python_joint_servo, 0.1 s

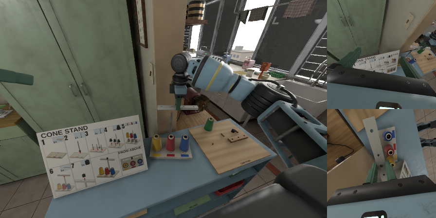R joints 106 34 -78 77 91 -105 -29, 545 -232 302, 0 1 -100, -96 29 0, 22. L joints 15 130 28 124 -70 35 31, 437 234 531, 78 -34 -53, -43 -90 -6, 110. Torso joints 499. Base. Head -17 34. Camera 123 -26 602, 79 -24 -56, -29 -96 0
right.servo_j([1.858, 0.601, -1.360, 1.352, 1.586, -1.830, -0.512])
right.gripper.move(0.022)
left.servo_j([0.262, 2.270, 0.483, 2.169, -1.223, 0.615, 0.549])
left.gripper.move(0.110)
torso.move(0.499)
base.move(0.000, 0.000, 0.000)
head.move(-0.299, 0.600)

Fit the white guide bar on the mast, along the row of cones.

right.servo_j([1.863, 0.518, -1.368, 1.242, 1.562, -1.822, -0.527])
right.gripper.move(0.018)
left.servo_j([0.260, 2.271, 0.484, 2.169, -1.223, 0.614, 0.549])
head.move(-0.297, 0.600)
